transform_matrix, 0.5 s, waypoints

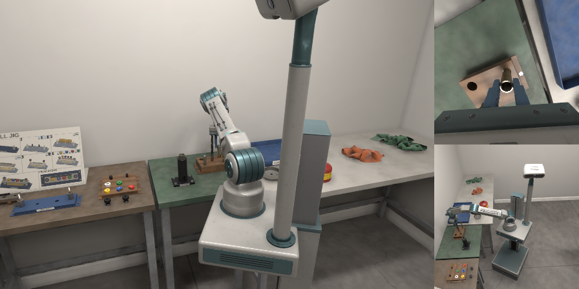R 271 -638 116, 0 0 -100, -98 -18 0, 24. Base. Camera -27 914 801, 18 -90 -39, -98 -20 1
matrix: 0.183 -0.983 0.002 0.271 -0.983 -0.183 -0.003 -0.638 0.003 -0.001 -1.000 0.116; gripper: 0.024
base: 0.000 0.000 0.000

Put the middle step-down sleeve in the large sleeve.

matrix: 0.157 -0.988 0.002 0.271 -0.988 -0.157 -0.001 -0.639 0.001 -0.002 -1.000 0.142; gripper: 0.000
